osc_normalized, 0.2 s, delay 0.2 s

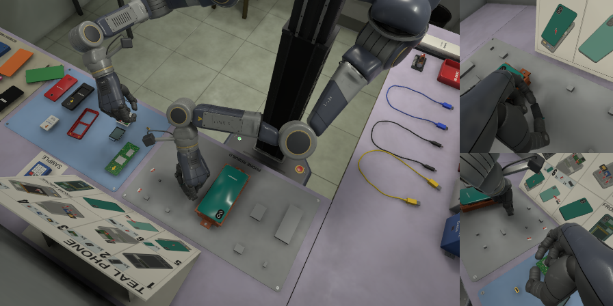R 420 -315 117, -22 34 -91, 83 55 0, 4, tips 17 33 106, 18 61 108, 6 43 74, -10 41 66, -21 39 59. L 517 -89 24, 24 -13 -96, -47 -88 0, 14, tips 17 -26 107, 17 -66 108, 6 -43 71, -10 -41 62, -22 -40 56. Base. Camera 774 166 880, -44 -21 -87, -50 86 5

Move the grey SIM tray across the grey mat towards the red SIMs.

[0.000, 0.000, 0.000, 0.000, 0.000, 0.000, 0.92, 0.000, 0.000, 0.000, 0.000, 0.000, 0.000, 0.000, 0.000, 0.000, 0.000, 0.000, 0.000, 0.000, 0.000, 0.000, 0.000, -0.010, -0.034, 0.002, 0.004, 0.026, 0.75, 0.000, 0.000, 0.000, 0.000, 0.000, 0.000, 0.000, 0.000, 0.000, 0.000, 0.000, 0.000, 0.000, 0.000, 0.000, 0.000, 0.000, 0.000]
